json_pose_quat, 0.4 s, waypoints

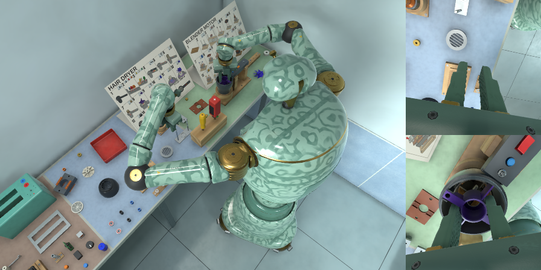R 517 -119 944, 0 0 -100, -53 -85 0, 32. L 398 285 1048, 0 0 -100, -99 -16 0, 18. Base. Camera -185 541 2029, 41 -29 -86, -63 -77 -4
{"right": {"position": [0.517, -0.119, 0.944], "rotation": [0.000, -0.961, 0.276, 0.001], "gripper": 0.032}, "left": {"position": [0.398, 0.285, 1.048], "rotation": [0.000, 0.762, -0.648, 0.002], "gripper": 0.018}, "base": [0.000, 0.000, 0.000]}

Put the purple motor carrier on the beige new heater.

{"right": {"position": [0.516, -0.119, 0.943], "rotation": [0.000, -0.961, 0.276, 0.002], "gripper": 0.047}}
